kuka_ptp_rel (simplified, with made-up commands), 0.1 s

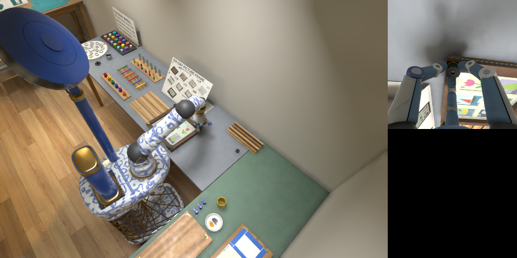R joints 12 50 35 97 -38 45 -123, 537 109 876, -1 1 -100, -96 29 1, 24, tips 0 -19 147, 17 10 147, -19 9 148. Torso joints 585. Base. Camera -55 -665 2186, 34 48 -81, 82 -57 0

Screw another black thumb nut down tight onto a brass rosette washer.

PTP_REL {A1 0.04, A2 -0.12, A3 0.00, A4 0.16, A5 0.03, A6 -0.07, A7 0.01}
GRIP(9.1)
SET_thumb({thumb_x 0.0, thumb_y -0.2, thumb_z -0.9})
SET_index({index_x -1.7, index_y -1.0, index_z -0.9})
SET_middle({middle_x 3.4, middle_y -2.3, middle_z -1.1})
